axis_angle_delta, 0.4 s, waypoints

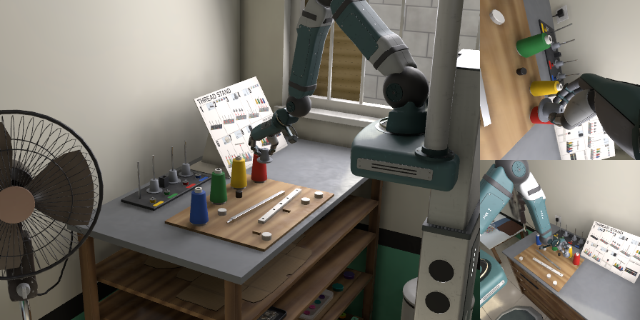R 531 -161 144, 14 -48 -87, 96 28 0, 20, tips 15 29 124, 23 64 125, 6 64 125. Base. Camera -328 1674 846, 43 -84 -34, -89 -46 0

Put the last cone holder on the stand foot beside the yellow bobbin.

position: 7.3 6.1 2.3; rotation: 0.03 0.04 1.00 8.4; gripper: 0.5; thumb: 0.1 1.4 -0.4; index: -0.1 -0.5 -0.1; middle: 0.0 -0.7 -0.2
base: 0.0 0.0 0.0
